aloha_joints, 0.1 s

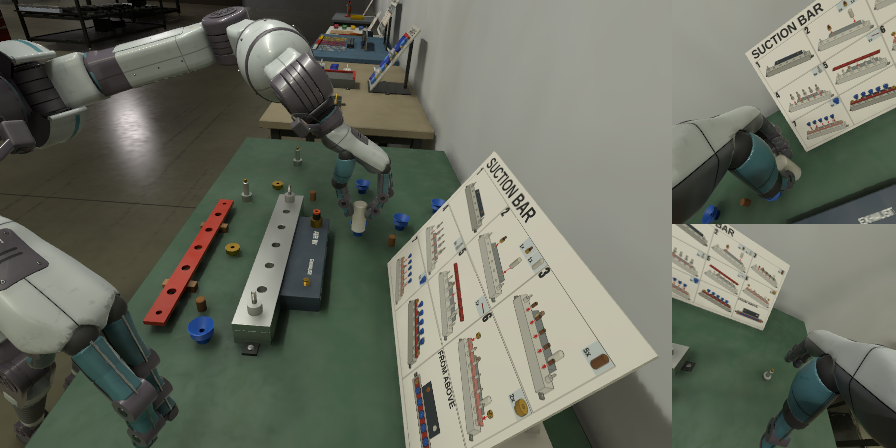R joints 137 59 -83 103 72 -80 48, 809 -312 180, 0 0 -100, 100 -7 0, 119, tips 21 -14 152, 30 130 154, 6 130 155. L joints 147 37 -108 87 71 -74 75, 923 188 120, 1 0 -100, -94 -35 -1, 19, tips 22 -37 153, 33 -76 154, 9 -77 155. Torso joints 271. Base. Camera 1069 -444 497, -25 80 -54, 94 33 5
[2.573, 0.639, -1.882, 1.525, 1.239, -1.285, 1.308, 0.16, 0.022, -0.037, 0.153, 0.033, -0.076, 0.154, 0.009, -0.077, 0.155, 2.397, 1.033, -1.442, 1.803, 1.253, -1.400, 0.840, 1.00, 0.021, -0.014, 0.152, 0.030, 0.130, 0.154, 0.006, 0.130, 0.155, 0.271, 0.000, 0.000, 0.000]

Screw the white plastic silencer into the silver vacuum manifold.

[2.582, 0.565, -1.878, 1.552, 1.238, -1.362, 1.448, 0.04, 0.023, -0.048, 0.150, 0.032, -0.071, 0.153, 0.009, -0.071, 0.152, 2.397, 1.033, -1.442, 1.803, 1.253, -1.399, 0.840, 1.00, 0.021, -0.014, 0.152, 0.030, 0.130, 0.154, 0.006, 0.130, 0.155, 0.271, 0.000, 0.000, 0.000]
